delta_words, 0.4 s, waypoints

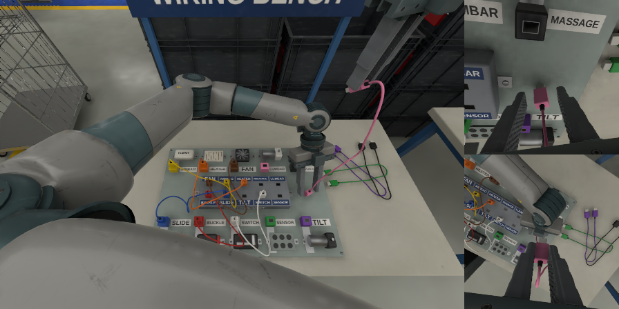R 244 224 311, -1 100 0, 92 1 38, 19. L 260 609 246, 13 87 -47, 97 0 26, 46. Base. Head 19 57. Camera 645, 0 84 54, 100 0 0

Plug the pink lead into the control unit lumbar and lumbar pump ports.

R right 0 close 19 L down 1 tipaway 0 close 46 B500500500
